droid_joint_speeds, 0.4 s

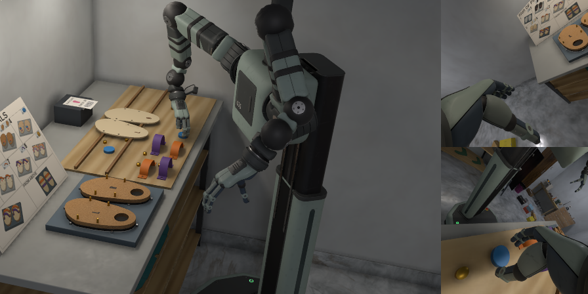R joints 124 49 -53 108 -45 -37 -144, 183 -431 38, 0 0 -100, 0 100 0, 55, tips 13 6 104, 20 73 105, 6 73 105, -9 34 56. L joints 159 1 -75 134 -57 -13 -44, 327 415 297, -1 -1 -100, -100 -1 1, 81, tips 13 10 103, 18 -89 104, 3 -90 105, -11 -90 102. Torso joints 765. Base. Camera 765 1451 1051, -32 -82 -48, -94 32 9

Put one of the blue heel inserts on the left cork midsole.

[-0.09, 0.08, 0.11, -0.06, 0.03, 0.03, -0.02, 0.32, 0.000, 0.000, 0.000, 0.000, 0.000, 0.000, 0.000, 0.000, 0.000, 0.000, 0.000, 0.000, 0.00, 0.00, 0.00, 0.00, 0.00, 0.00, 0.00, 0.00, 0.000, 0.000, 0.000, 0.000, 0.000, 0.000, 0.000, 0.000, 0.000, 0.000, 0.000, 0.000, 0.000, 0.000, 0.000, 0.000]
